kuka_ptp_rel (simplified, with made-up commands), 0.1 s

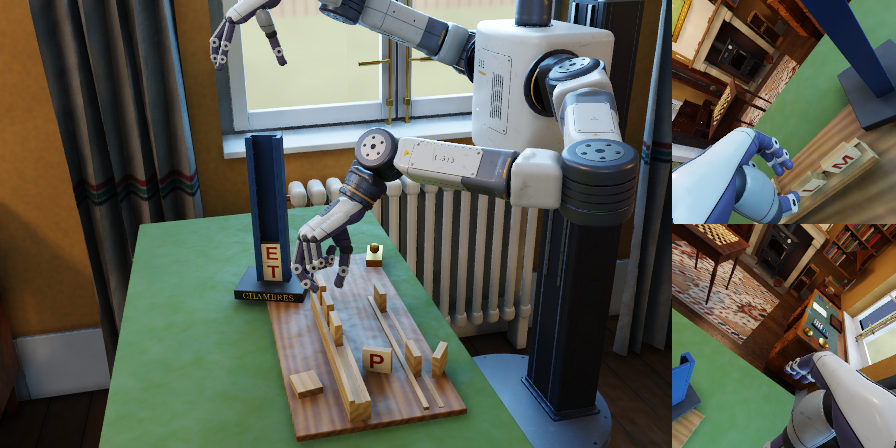R joints 114 11 -81 72 -104 92 -121, 625 6 409, 0 0 -100, 100 0 0, 96, tips 15 -12 123, 21 106 124, 4 106 125, -13 107 122, -28 104 102. L joints 69 66 -75 113 44 -74 46, 561 345 108, 1 26 -97, -100 1 0, 26, tips 15 -27 124, 23 -67 125, 6 -67 125, -10 -40 66, -21 -39 60. Torso joints 623. Camera 730 1266 607, -18 -90 -39, -98 21 -3

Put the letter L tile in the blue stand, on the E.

L: PTP_REL {A1 -0.50, A2 0.02, A3 -0.22, A4 -0.22, A5 -0.29, A6 0.54, A7 -0.09}
L: GRIP(22.6)
L: SET_thumb({thumb_x 0.7, thumb_y -3.7, thumb_z -0.5})
L: SET_index({index_x 0.0, index_y 1.5, index_z 0.0})
L: SET_middle({middle_x 0.0, middle_y 2.0, middle_z 0.0})
L: SET_ring({ring_x 0.0, ring_y 0.0, ring_z -1.0})
